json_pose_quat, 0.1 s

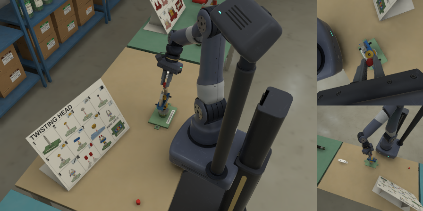R 331 -96 214, 3 39 -92, 100 -8 0, 17. Base. Camera -175 802 1152, 35 -59 -73, -85 -52 0
{"arm": {"position": [0.331, -0.096, 0.214], "rotation": [0.136, -0.719, -0.666, -0.144], "gripper": 0.017}, "base": [0.000, 0.000, 0.000]}

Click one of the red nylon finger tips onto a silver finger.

{"arm": {"position": [0.331, -0.095, 0.204], "rotation": [0.135, -0.719, -0.666, -0.144], "gripper": 0.000}}
